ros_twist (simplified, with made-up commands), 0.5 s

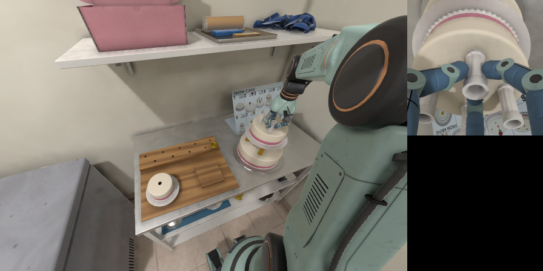R 379 -283 281, 10 -6 -99, 90 42 6, 15, tips 0 -16 146, 14 8 146, -13 7 146. Base. Head -21 45. Camera 48 181 683, 66 -25 -71, -36 -93 0

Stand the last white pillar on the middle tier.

twist: {linear: {x: 0.000, y: 0.000, z: 0.005}, angular: {x: 0.00, y: 0.00, z: 0.00}}
gripper: {position: 0.066}
thumb: {thumb_x: 0.000, thumb_y: -0.066, thumb_z: 0.002}
index: {index_x: 0.059, index_y: 0.033, index_z: 0.002}
middle: {middle_x: -0.061, middle_y: 0.037, middle_z: 0.002}
cmd_vel: {linear: {x: 0.000, y: 0.000}, angular: {z: 0.000}}
head: {pan: 0.00, tilt: 0.00}
